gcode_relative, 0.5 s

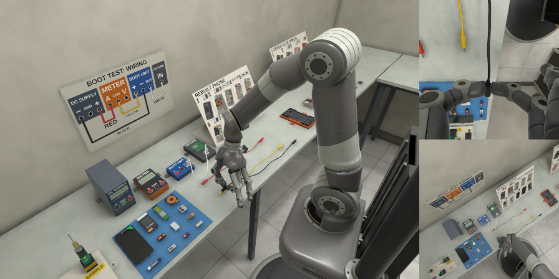R 417 9 924, -1 30 -95, -97 22 8, 4, tips 0 -17 157, 30 94 176, 0 11 160, -30 94 176. Base. Camera 84 592 1721, 43 -64 -63, -85 -52 -6

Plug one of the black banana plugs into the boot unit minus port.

G91 G1 X47.5 Y61.7 Z30.8 A-13.1 B0.8 C15.0 S0.0
M100 (thumb) 0.0 -1.9 1.0
M100 (index) 0.0 -4.0 1.0
M100 (middle) 0.0 3.0 2.0
M100 (ring) 0.0 -3.0 1.0
